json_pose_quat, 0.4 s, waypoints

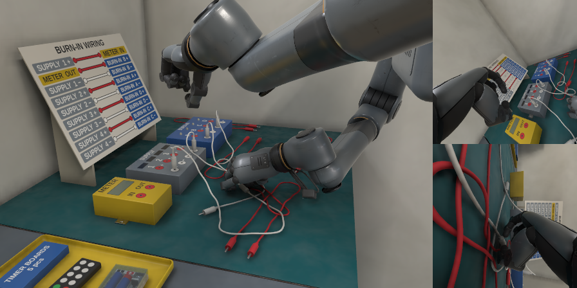R 436 -53 7, 42 -59 -69, 86 50 10, 8, tips 17 29 108, 25 63 109, 6 44 75, -13 40 67. L 501 118 261, 30 -33 -89, -63 64 -45, 7, tips 17 -30 108, 25 -63 109, 6 -44 75, -13 -40 66. Base. Camera 252 762 424, 26 -90 -35, -96 -28 0
{"right": {"position": [0.436, -0.053, 0.007], "rotation": [0.364, 0.478, 0.784, -0.155], "gripper": 0.008, "thumb": [0.017, 0.029, 0.108], "index": [0.025, 0.063, 0.109], "middle": [0.006, 0.044, 0.075], "ring": [-0.013, 0.040, 0.067]}, "left": {"position": [0.501, 0.118, 0.261], "rotation": [0.082, -0.367, 0.901, -0.214], "gripper": 0.007, "thumb": [0.017, -0.030, 0.108], "index": [0.025, -0.063, 0.109], "middle": [0.006, -0.044, 0.075], "ring": [-0.013, -0.040, 0.066]}, "base": [0.000, 0.000, 0.000]}

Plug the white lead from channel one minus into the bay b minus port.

{"right": {"position": [0.435, -0.054, 0.002], "rotation": [0.360, 0.475, 0.787, -0.160], "gripper": 0.007, "thumb": [0.017, 0.028, 0.108], "index": [0.024, 0.059, 0.109]}, "left": {"position": [0.502, 0.119, 0.260], "rotation": [0.081, -0.367, 0.901, -0.214], "index": [0.026, -0.063, 0.109], "ring": [-0.013, -0.041, 0.066]}}
